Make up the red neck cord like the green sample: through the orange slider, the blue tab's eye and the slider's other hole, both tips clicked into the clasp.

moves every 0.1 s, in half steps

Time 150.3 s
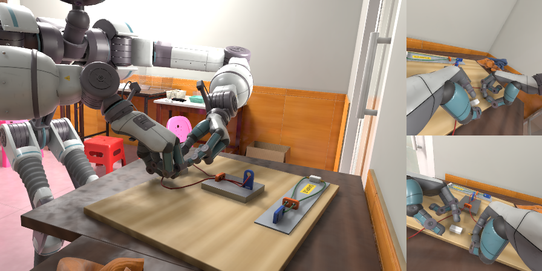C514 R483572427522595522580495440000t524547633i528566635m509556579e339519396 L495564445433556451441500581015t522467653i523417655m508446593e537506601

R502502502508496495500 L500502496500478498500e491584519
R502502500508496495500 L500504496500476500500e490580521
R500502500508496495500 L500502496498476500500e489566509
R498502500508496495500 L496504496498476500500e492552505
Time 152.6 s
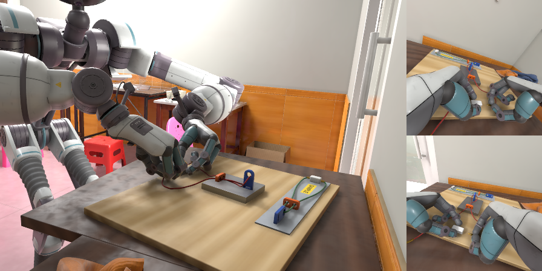C514 R483572428526592530582496443000t524547633i528566635m509556579e335520396 L494569442458556428414500551006t523461654i524424655m508446593e532538603

Lt499495500i501504500
Li500504500
Lt500494498i501506498m500500499
Lt501479492i504521492m500500496
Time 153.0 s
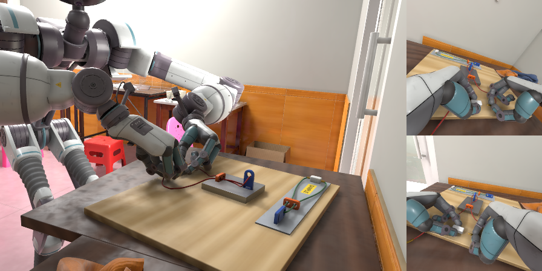C514 R483572428526592530582496443000t524547633i528566635m509556579e335520396 L494569442458556428414500551001t523458653i524427655m508446593e532538603

Lt503466485i506533484
Lt502473489i504526489m500500496
Lt501481493i502519492m500500496
Lt501485495i502516494m500500496
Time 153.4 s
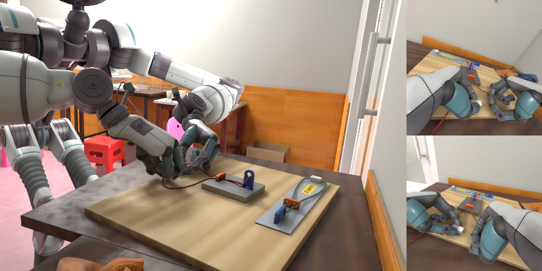C514 R483572427526592530582496443000t524547633i528566635m509556579e335520396 L494569442458556428414500551000t522456653i524428654m508445588e532538603

Lm500500496
Lm500500496
hold
R506502504500504500500 Lm500500496
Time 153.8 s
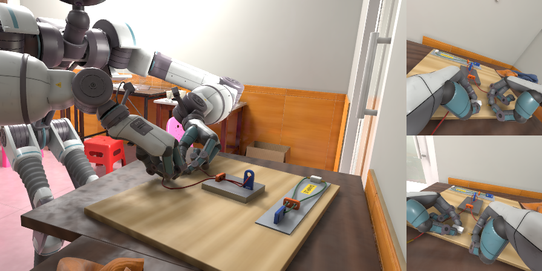C514 R483572427526592530582496443000t524547633i528566635m509556579e335520396 L494569442458556428414500551000t522457653i524427654m508445582e532538603

R509502509500508500500
R511504511500510500500
R509502509500508500500e514500499 Lm500499498
R506502506500506500500
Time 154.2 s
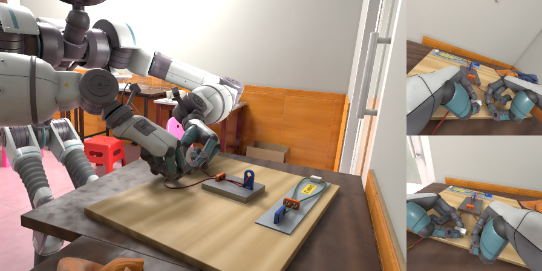C514 R485573429528592529578496438000t524547633i528566635m509556579e338521396 L494569442458556428414500551000t522457653i524427654m509445579e532538603

hold
hold
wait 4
R502500502
R504502504
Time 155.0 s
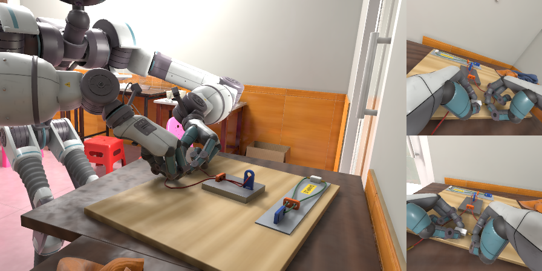C514 R485573430528592528578496437000t524547633i528566635m509556579e339521396 L494569442458556428414500551000t522457653i524427654m509444578e532538603

R504502504t500504499i501494496
R504502504
R504500504
R506500506
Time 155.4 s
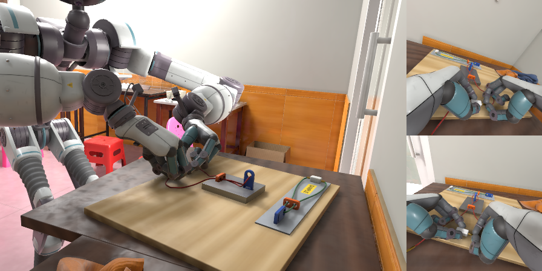C514 R486573430528592528578496437000t524548633i528566635m509556579e340522396 L494569442458556428414500551000t522457653i524427654m509444578e532538603

R506500506 Lt502482493i503518493
R507500509 Lt503478492i504522491
R507500509 Lt504474490i505526489
R505500508 Lt504470488i505529487
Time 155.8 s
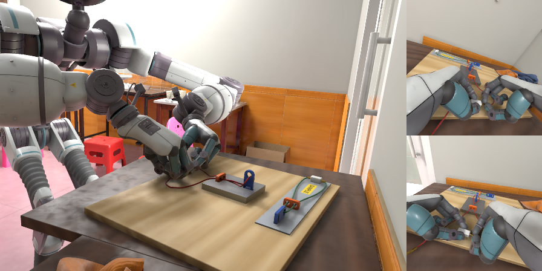C514 R487573432528592528578496437000t523548633i528566635m509556579e342522396 L494569442458556428414500551000t522457652i525428654m509444578e532538603

Lt505467485i506533484
Lt505463483i505536481
R502500502 Lt506464483
hold
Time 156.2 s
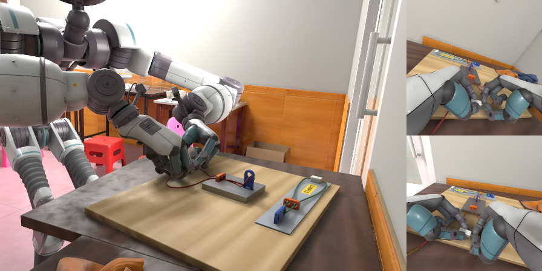C514 R487573432528592528578496437000t523548633i528566635m509556579e342522396 L494569442458556428414500551000t522456652i525428654m509444578e532538603

hold
hold
hold
hold
R502500502
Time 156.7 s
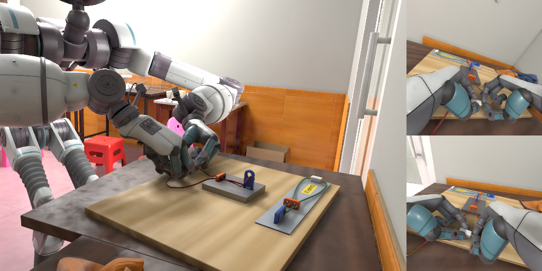C514 R487573432528592528578496437000t523548633i528566635m509556579e342522396 L494569442458556428414500551000t522455652i525428654m509444578e532538603

R504500504
R504500506
R504500506
hold
